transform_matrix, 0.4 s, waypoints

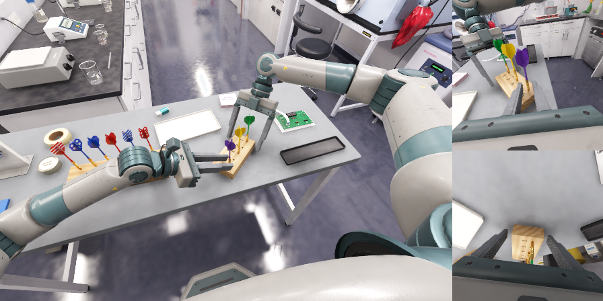R 553 -218 29, -36 40 -85, -75 -67 0, 108. L 458 -123 64, 9 -88 -46, -99 -10 1, 26. Camera 128 -23 572, 58 -18 -79, -29 -96 0
right matrix: 0.562 -0.747 -0.357 0.553 -0.633 -0.665 0.396 -0.218 -0.533 0.004 -0.846 0.029; gripper: 0.108
left matrix: 0.057 -0.995 0.087 0.458 -0.458 -0.104 -0.883 -0.123 0.887 0.011 -0.461 0.064; gripper: 0.026

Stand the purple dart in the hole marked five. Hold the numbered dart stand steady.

right matrix: 0.562 -0.747 -0.355 0.566 -0.634 -0.665 0.395 -0.233 -0.532 0.003 -0.847 0.068
left matrix: 0.057 -0.995 0.088 0.451 -0.458 -0.104 -0.883 -0.042 0.887 0.010 -0.461 0.086
